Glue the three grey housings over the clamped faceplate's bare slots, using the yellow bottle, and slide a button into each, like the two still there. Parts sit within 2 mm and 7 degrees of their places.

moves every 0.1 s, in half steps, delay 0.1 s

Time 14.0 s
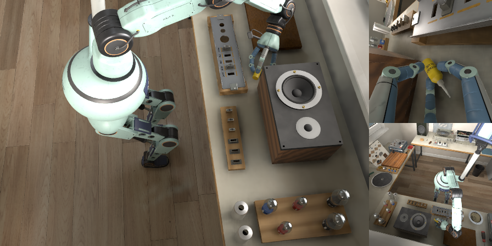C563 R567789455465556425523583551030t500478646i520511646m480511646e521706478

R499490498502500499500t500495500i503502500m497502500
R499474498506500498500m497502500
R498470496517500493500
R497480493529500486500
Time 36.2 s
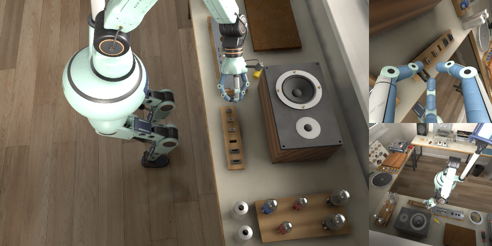C563 R538769412506572431415466458030t500477646i517511645m479514646e489650454

R506514635502500499500
R505524624504500498500
R503536594
R502544556
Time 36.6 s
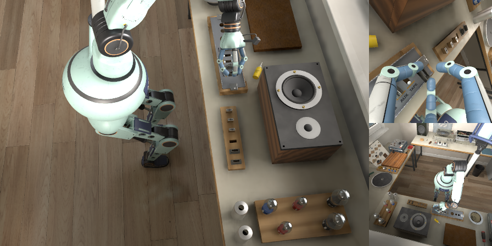C563 R539772443507573432415468458030t500477646i517511645m479514646e491653466

R501542528
R499532509
R500518500
hold
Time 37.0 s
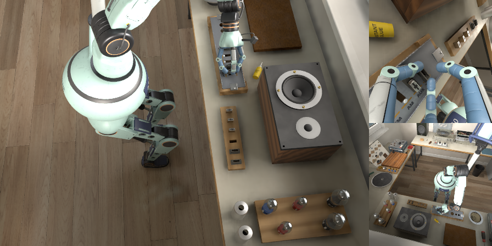C563 R539780449506573432415468458030t500477646i517511645m479514646e496659472

R500500500
hold
R500500500
R501502497
R501504497
R499506498
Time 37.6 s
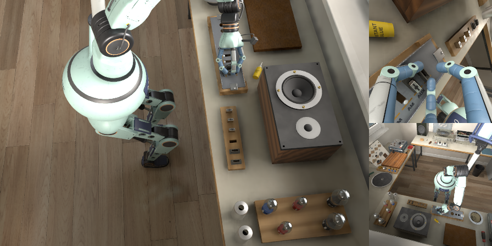C563 R539780448506573432415468458030t500477646i517511645m479514646e496660472

R500508500
R500508500
hold
hold
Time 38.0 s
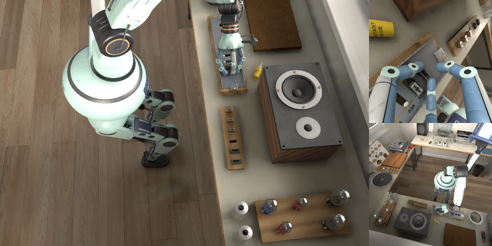C563 R539781448506573432415468458030t500477646i517511645m480514646e497660472

R500500500m503496499
R500498500t500499500i502501501m501497500
Rt500497500i505502501m499498500
Rt500497500i505503502m498499500
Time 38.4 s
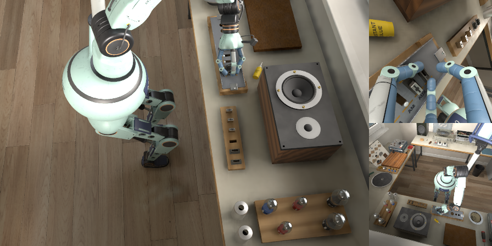C563 R539781448506573432415468458030t500477646i518511645m479514646e497660472

Rt500497500i504502501m498499500
Rm498500500
R500498500
R499482498t500499501
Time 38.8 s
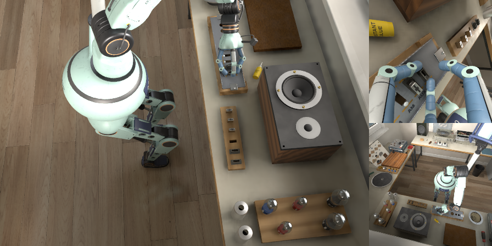C563 R539781448506573432415468458036t500474646i522513646m478513647e497660472

R499466494
R502462475498500501500
R502468449t500501500
R503476416
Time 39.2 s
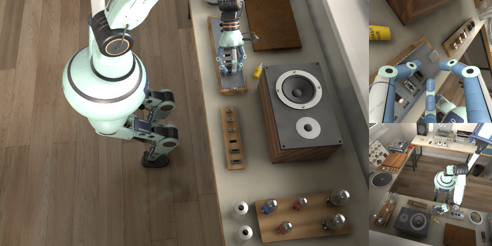C563 R539776446506573432415468458038t500473647i523513646m477514647e494657470

R503484390
R504492377498500501500
R501496371
R503498370498500501500
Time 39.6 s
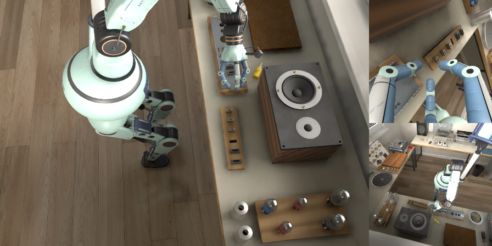C563 R539772424506573431415467458037t500474647i523513646m477514647e491653459

R502500368498500501500
R503502370496500502500
R503506370
R504512377
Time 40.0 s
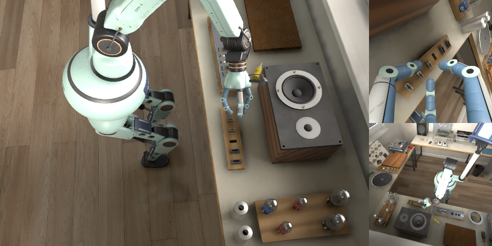C563 R540772399505572431415466459037t500474647i523513646m477514647e492653447

R503518390
R502524423
R501528456
R501518482
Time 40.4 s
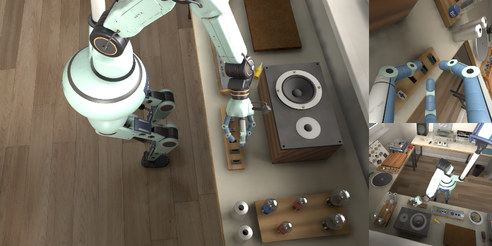C563 R540775373504571430416465459037t500474647i523513646m477514647e496657436

R502508495
hold
hold
R491510493
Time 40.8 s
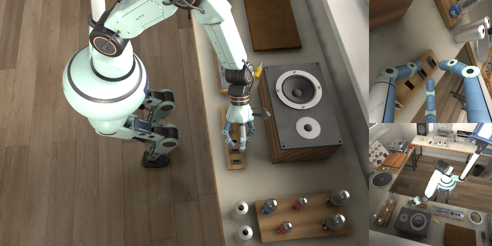C563 R541778370505571430416465459037t500474647i523513646m477514647e497659434

R484522487
R484526487
R489526489
R493522494498500501500
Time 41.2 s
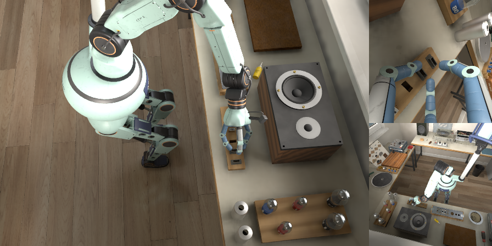C563 R538781369505571430416465459037t500474647i523513646m477514647e499661432

R497520497
R500512500
hold
R500502500t500499500
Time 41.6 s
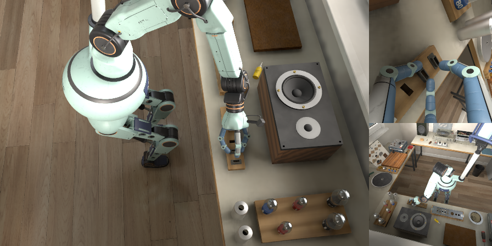C563 R537785368505570429416465459037t500475646i523513646m477514647e501664431

Rt500504500i496498500m504497500
hold
R498502501i496498500m504497500
Rt500501499i499499499m503498498
R500502500t500502499i498499499m504497498
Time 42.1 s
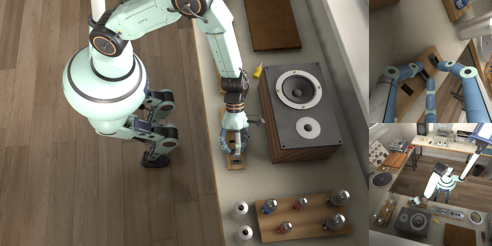C563 R537785368505571429416465459032t500477647i520512646m478513647e501664431

hold
hold
R500502500
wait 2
R500476504
